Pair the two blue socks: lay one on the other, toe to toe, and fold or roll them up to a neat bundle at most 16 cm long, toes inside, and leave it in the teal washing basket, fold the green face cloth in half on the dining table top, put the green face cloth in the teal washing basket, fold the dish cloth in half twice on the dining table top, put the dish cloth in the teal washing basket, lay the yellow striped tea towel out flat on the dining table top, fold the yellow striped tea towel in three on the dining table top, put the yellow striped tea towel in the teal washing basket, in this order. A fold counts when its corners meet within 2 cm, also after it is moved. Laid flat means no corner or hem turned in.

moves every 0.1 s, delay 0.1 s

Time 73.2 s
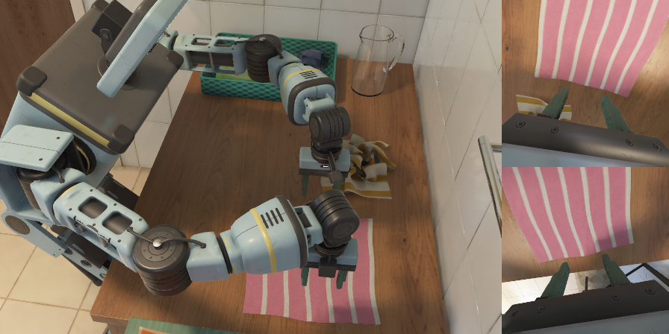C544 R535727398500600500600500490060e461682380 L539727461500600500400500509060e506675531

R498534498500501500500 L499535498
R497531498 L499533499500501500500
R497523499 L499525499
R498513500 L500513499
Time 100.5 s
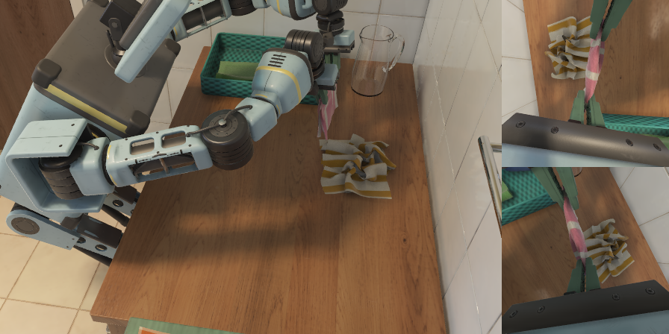C544 R546702527532591527590479462004e487669450 L554702552514597480410521538006e488668609

B495525573
B495525573
B495525571
B495523565
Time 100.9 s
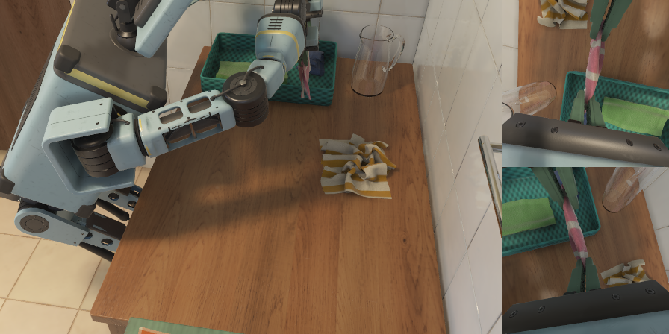C544 R537702567526591532596479480004e496669484 L540702593517597483404521520006e460668640

B495520558
B496517548
B498513537
B499508524
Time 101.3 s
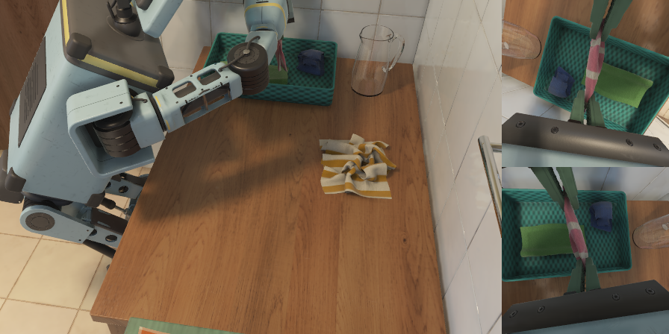C544 R521702604520591536598479499004e496669513 L519702630520597486402521501006e433668659

B500503511
hold
hold
hold
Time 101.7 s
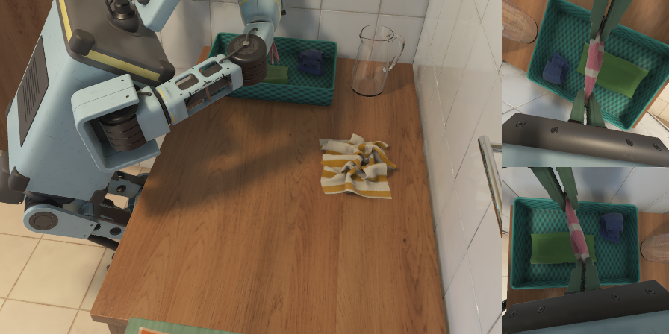C544 R514701615518591538598479505004e496669520 L511702641521597488402521495006e426668663

hold
hold
hold
hold
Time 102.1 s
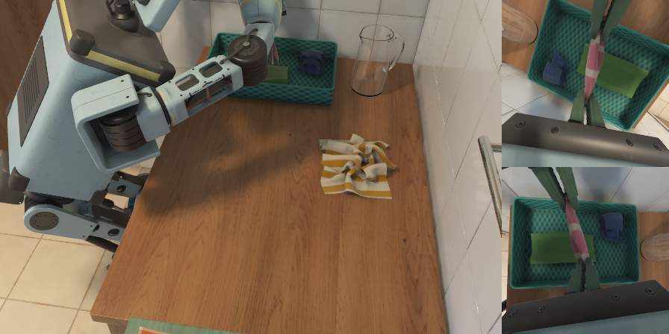C544 R515702615518591538598479505004e496669519 L511702641521597488402521495006e427668663

hold
hold
hold
hold
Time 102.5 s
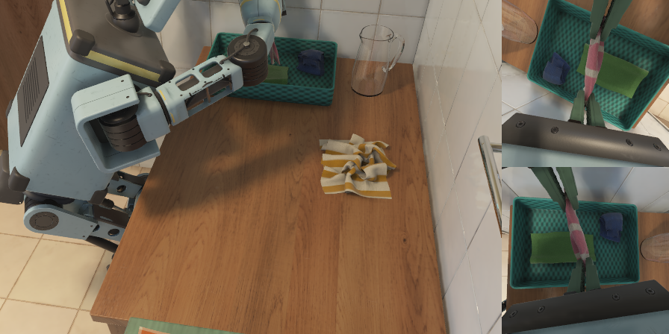C544 R515702615518591538598479505004e496669519 L511702641521597488402521495006e427668663

hold
hold
hold
hold
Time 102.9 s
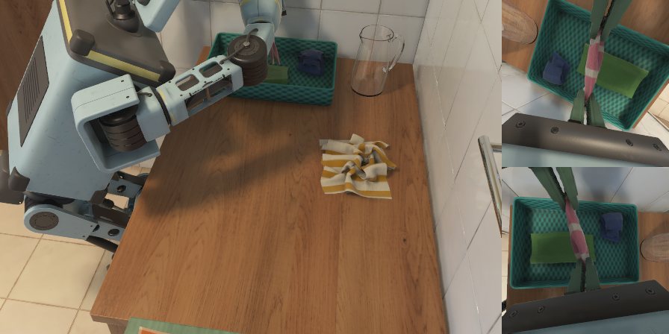C544 R515702615518591538598479505004e496669519 L511702641521597488402521495006e427668663

hold
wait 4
R507510503500499499500 L506510503500499499500
R514521506500498499500 L513520506
R519528508500498499500 L518528508500498499500
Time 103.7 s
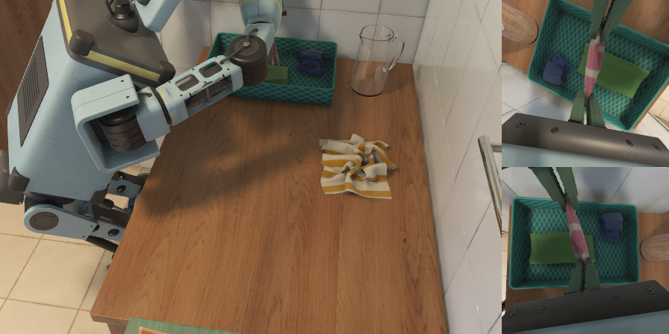C544 R515702615518591538598479505004e496670520 L512702641521597488402521495006e427669663

R520531509500498498500 L518531508500497498500
R512534507500498498500 L511534507500498498500
R501535505500498498500 L501534505500499498500e496513505
R486529501 L486529502
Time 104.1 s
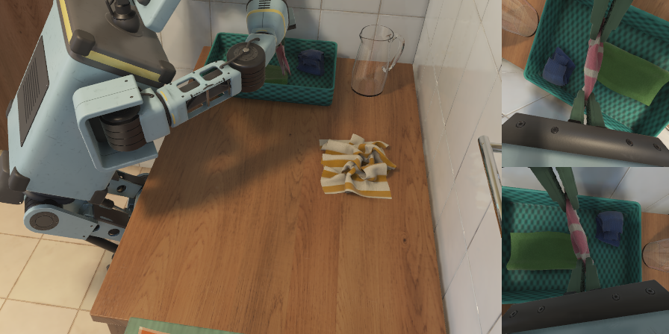C544 R523715618518591538597477508004e495677523 L519715644524596488403523492006e430676662

R472522498 L471522498500499499500
R464516496 L463516497
R462512496500500499500 L462513496500500498500
R464515496500500497500 L464515496501500497500
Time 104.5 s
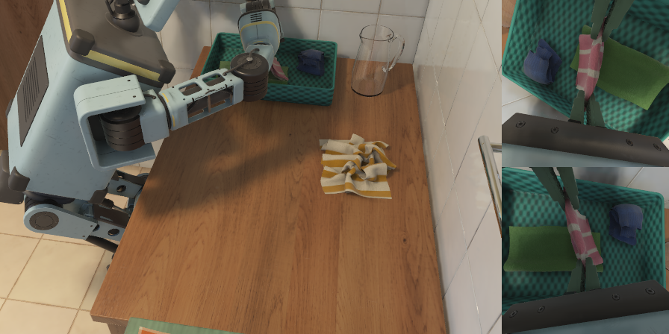C544 R513727618520590539596475509004e497682520 L508727644526596489404525490006e419680669

R467519496500500496500 L467519497501500496500
R470523496501499494500 L471524498500500494500
R473526497501499493500 L474527498500500493500e465507509
R477527498500500494500 L477527498500501494500
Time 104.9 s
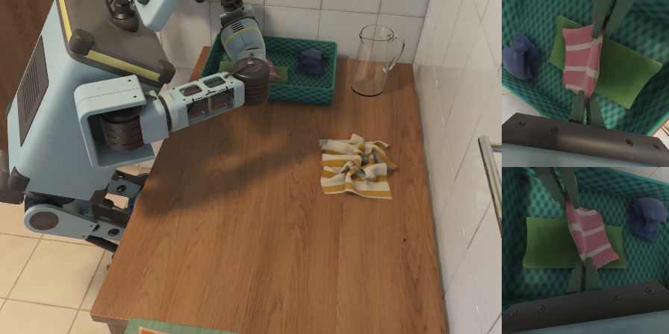C544 R498736617526588540594469509004e498685519 L494736643533594490406532491006e403685675

R480524498500500496500 L481523498500501496500
R487516498 L487516499500500499500
R493509499 L493509499
R496505499 L496505500
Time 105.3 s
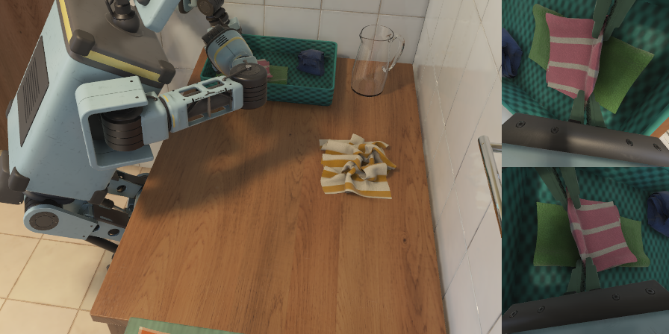C544 R490745616531586540592463509004e496689521 L485745642538592490408538491006e393687677

R497503500500500500516 L497504500500500500514
R496500500 L496501500
R494498499500500500525 L494498499500500500524
R493496499 L493496499
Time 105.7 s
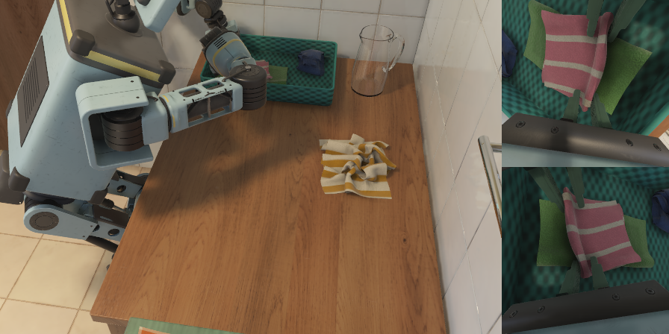C544 R488747616531586540592463509020e496690522 L483747642538592490408538491020e391688677

R494496500 L494496499
R497498500 L496498500
hold
L500500500
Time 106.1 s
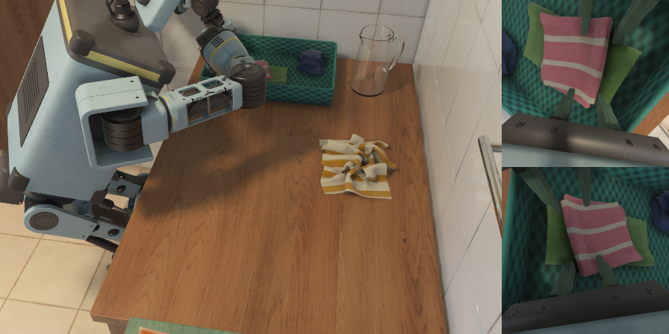C544 R485746616531586540592463509040e496690522 L481746641539592490408538491039e389687677

hold
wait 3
L501499499
hold
hold
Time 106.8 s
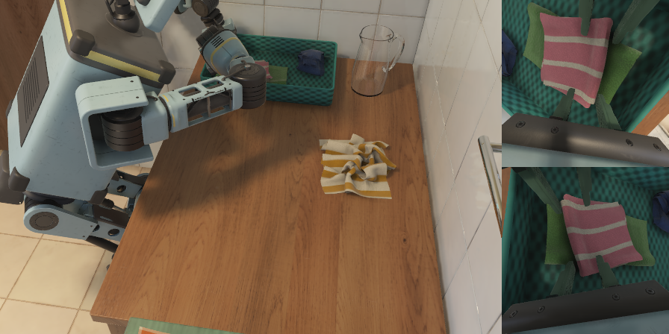C544 R485746616531586540592463509040e496690522 L481745641538592490408538491039e389687677

hold
R497488499499500503500 L496489500500500504500
R495475497499500507496 L494476499500500508496
R502467490497498510500 L498467493499498511500
R514466482494496512492 L505466487499495513492
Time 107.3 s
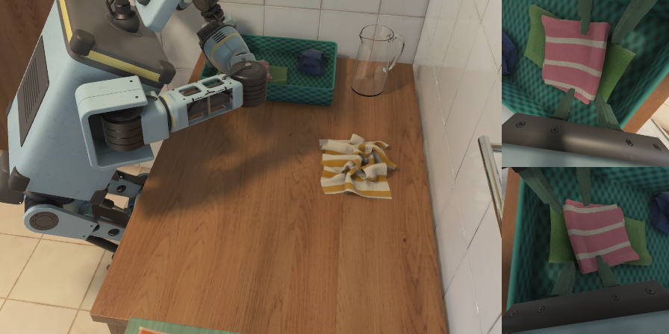C544 R484740615527588540594468509036e496687521 L480740641533594490406532491035e391685677

R531478472492494510500 L517477481500492512500e544485491
R544492465491491506491 L527491477501490509491
R550499462490490504500 L532499476502489507500
R551500462490490503492 L533500476502489507492
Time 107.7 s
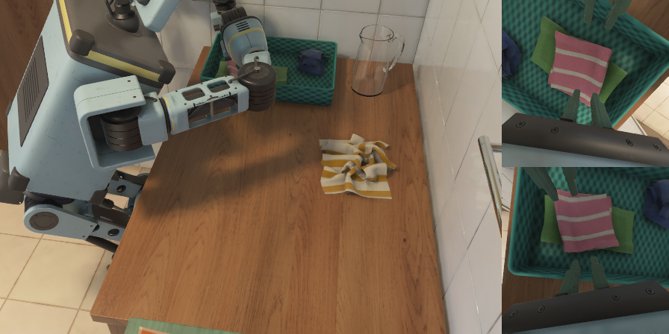C544 R496731603511594531596482521019e502683511 L486730633518598492403516480018e408680673

R551500462490490503500 L533500476502489507500
R550500462491491504496 L532500476502490507496
R548500464491491503500 L531500477501490506500e541493471
R545500467491492502495 L528500479501491505495
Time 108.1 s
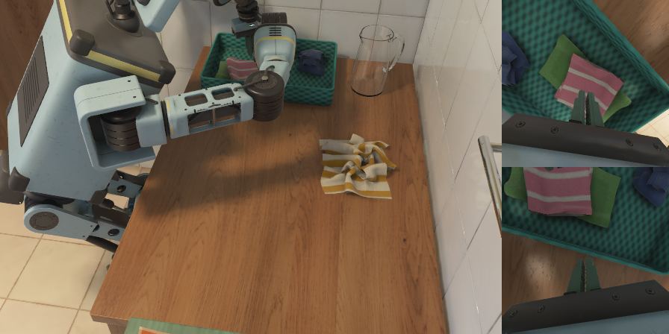C544 R519730586502598518593492536004e506683501 L501730623507600498407506465003e430678663

R536499473493493502500 L522499483501493504500
R525500481495495502500 L516500488501494503500
R513500490 L509500494
R504500498499499499500 L502500498
